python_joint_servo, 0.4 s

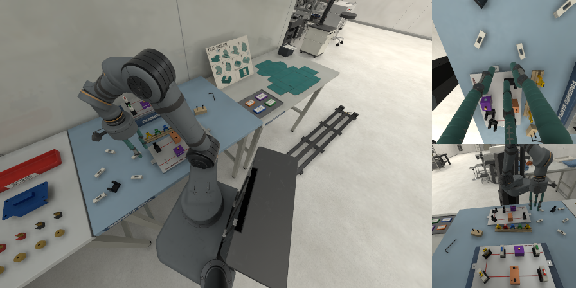R joints 68 -75 14 107 -19 68 70, 441 -107 98, 1 0 -100, 99 15 1, 44. Torso joints 700. Base. Camera -33 101 664, 22 -54 -81, -92 -38 0
arm.servo_j([1.188, -1.309, 0.253, 1.875, -0.324, 1.179, 1.216])
arm.gripper.move(0.044)
torso.move(0.700)
base.move(0.000, 0.000, 0.000)

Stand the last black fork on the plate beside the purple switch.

arm.servo_j([1.014, -1.351, 0.297, 1.819, -0.324, 1.196, 0.647])
